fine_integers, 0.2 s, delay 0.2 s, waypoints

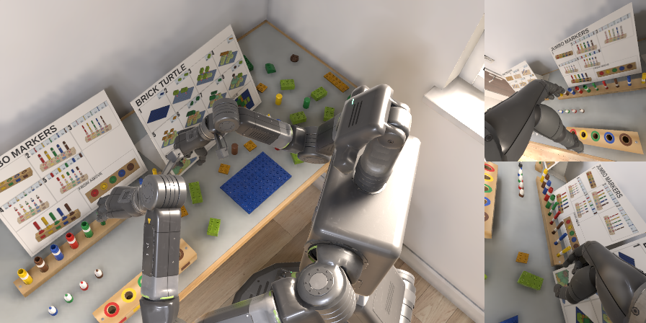R 451 -152 134, 0 0 -100, 91 42 0, 23, tips 16 20 124, 16 72 125, 6 44 73, -10 40 65, -22 39 59. L 470 137 335, 0 0 -100, -100 0 0, 96, tips 15 12 123, 21 -106 124, 4 -106 125, -13 -107 122, -28 -104 102. Base. Camera 92 596 1455, 14 -51 -85, -95 -32 4
45098,-15230,13408,-16856,-26496,13,2329,1561,1960,12383,1559,7224,12488,622,4354,7348,-990,4036,6516,-2161,3919,5884,47038,13655,33498,22202,-22195,-22,9600,1506,1198,12309,2108,-10566,12423,400,-10620,12530,-1253,-10689,12155,-2813,-10438,10221,0,0,0

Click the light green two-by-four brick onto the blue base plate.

43354,-12551,6641,-15234,-27465,2,3076,1523,1500,12439,1463,7809,12528,577,4357,7426,-993,4041,6483,-2133,3932,5898,47064,13671,33481,22208,-22202,-15,9600,1506,1198,12309,2108,-10566,12423,400,-10620,12530,-1252,-10689,12155,-2813,-10438,10221,-7,2,2
